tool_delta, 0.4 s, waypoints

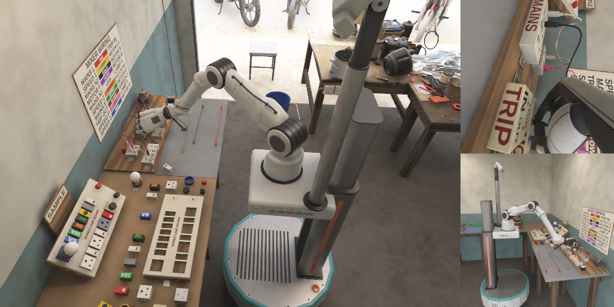R -492 1087 1288, -68 54 50, -63 -8 -77, 0, tips 19 57 154, 26 80 158, 9 64 89, -14 61 80, -31 59 72. Base. Camera 1132, 0 71 71, 100 0 0

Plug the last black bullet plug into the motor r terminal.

R501501501500502500500t506492500i500504497m499498511r500498508l501497509 B500500500
